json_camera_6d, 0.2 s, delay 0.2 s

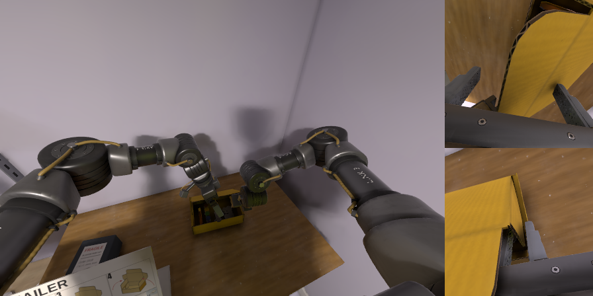R 77 246 684, -13 42 90, 97 -12 19, 20. L -24 222 610, 33 79 51, -27 -44 85, 109. Base. Camera 1547, 0 -82 -57
{"right": {"position": [0.077, 0.246, 0.684], "rotation": [-0.192, -0.899, 0.392, 0.973, -0.124, 0.193], "gripper": 0.020}, "left": {"position": [-0.024, 0.222, 0.610], "rotation": [-0.904, 0.421, -0.072, -0.274, -0.441, 0.855], "gripper": 0.109}, "base": [0.000, 0.000, 0.000]}

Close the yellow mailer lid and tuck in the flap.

{"right": {"position": [0.078, 0.242, 0.677], "rotation": [-0.196, -0.897, 0.395, 0.973, -0.128, 0.193], "gripper": 0.022}, "left": {"position": [-0.024, 0.224, 0.610], "rotation": [-0.904, 0.421, -0.070, -0.267, -0.429, 0.863], "gripper": 0.109}, "base": [0.000, 0.000, 0.000]}
